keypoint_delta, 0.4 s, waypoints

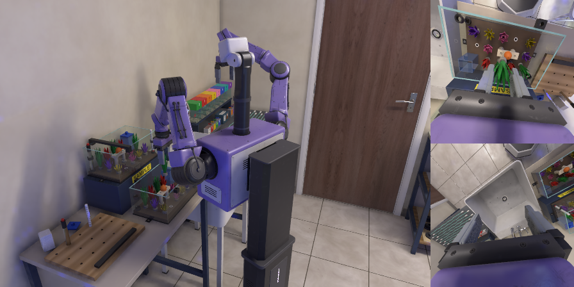R 48 391 1681, 0 100 0, -72 0 -70, 94. L -251 706 1375, 0 100 -1, -40 -1 -92, 36. Base. Camera 929, 0 41 91, 100 1 0

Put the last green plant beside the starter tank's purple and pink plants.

R499500500 L539573584503500507500499499 B500500500
